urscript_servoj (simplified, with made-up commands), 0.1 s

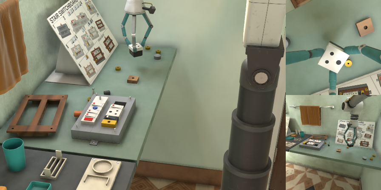R joints 47 76 -69 106 73 -73 -6, 462 -491 107, 1 -1 -100, 81 59 0, 45, tips 0 -26 197, 27 14 199, -27 14 199. Torso joints 519. Base. Camera 88 1057 779, 19 -85 -49, -98 -21 -1
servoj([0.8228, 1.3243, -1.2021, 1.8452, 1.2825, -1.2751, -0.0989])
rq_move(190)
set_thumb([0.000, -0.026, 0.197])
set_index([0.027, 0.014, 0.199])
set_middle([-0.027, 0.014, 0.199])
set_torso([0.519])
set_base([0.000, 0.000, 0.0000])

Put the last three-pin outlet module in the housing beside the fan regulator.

servoj([0.8444, 1.2694, -1.2517, 1.9978, 1.2041, -1.3130, 0.2554])
rq_move(211)
set_thumb([0.000, -0.014, 0.194])
set_index([0.002, 0.004, 0.191])
set_middle([-0.002, 0.005, 0.191])
set_base([0.000, 0.000, -0.0004])
